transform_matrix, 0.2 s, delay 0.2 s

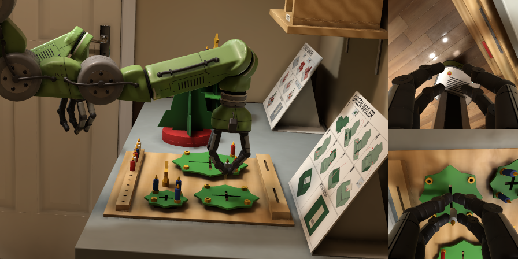R 578 -383 103, -2 1 -100, -85 53 2, 0, tips 18 -7 146, 18 6 146, -18 12 147, -18 -13 147. L 440 200 63, -1 1 -100, 35 -94 -1, 26, tips 18 21 146, 18 -21 147, -18 -21 147, -18 21 147. Base. Camera -269 -1545 578, 52 81 -26, 85 -53 6
right matrix: -0.530 -0.848 -0.015 0.578 -0.848 0.530 0.008 -0.383 0.001 0.017 -1.000 0.103; gripper: 0.000; thumb: 0.018 -0.007 0.146; index: 0.018 0.006 0.146; middle: -0.018 0.012 0.147; ring: -0.018 -0.013 0.147
left matrix: 0.938 0.346 -0.005 0.440 0.346 -0.938 0.007 0.200 -0.002 -0.008 -1.000 0.063; gripper: 0.026; thumb: 0.018 0.021 0.146; index: 0.018 -0.021 0.147; middle: -0.018 -0.021 0.147; ring: -0.018 0.021 0.147
base: 0.000 0.000 0.000

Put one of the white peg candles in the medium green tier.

right matrix: -0.532 -0.847 -0.002 0.595 -0.847 0.532 0.000 -0.452 0.001 0.002 -1.000 0.077; thumb: 0.018 -0.004 0.145; index: 0.018 0.003 0.145; middle: -0.018 0.007 0.145; ring: -0.018 -0.007 0.145
left matrix: 0.938 0.347 -0.005 0.440 0.347 -0.938 0.007 0.200 -0.003 -0.008 -1.000 0.063
